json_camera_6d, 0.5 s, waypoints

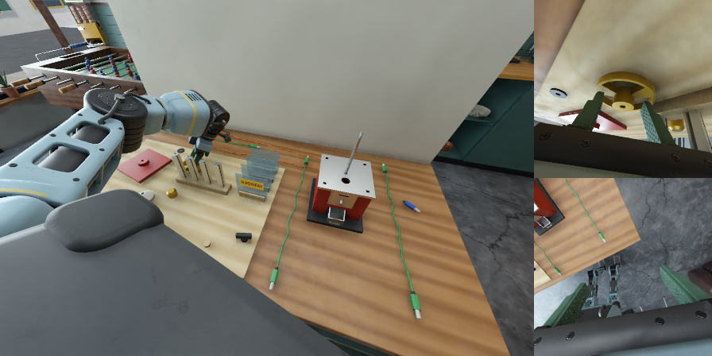R 393 68 94, -1 71 71, 85 38 -37, 110. L -283 -67 747, -54 69 48, 27 68 -68, 58. Base. Head 32 45. Camera 520, 0 -70 -71
{"right": {"position": [0.393, 0.068, 0.094], "rotation": [0.529, -0.596, 0.605, 0.849, 0.379, -0.368], "gripper": 0.110}, "left": {"position": [-0.283, -0.067, 0.747], "rotation": [0.798, 0.237, 0.555, 0.269, 0.684, -0.678], "gripper": 0.058}, "base": [0.000, 0.000, 0.000], "head": [0.560, 0.789]}

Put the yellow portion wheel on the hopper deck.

{"right": {"position": [0.393, 0.068, 0.093], "rotation": [0.529, -0.596, 0.604, 0.849, 0.379, -0.368], "gripper": 0.110}, "left": {"position": [-0.282, -0.067, 0.747], "rotation": [0.798, 0.235, 0.554, 0.269, 0.684, -0.678], "gripper": 0.014}, "base": [0.000, 0.000, 0.000], "head": [0.560, 0.788]}
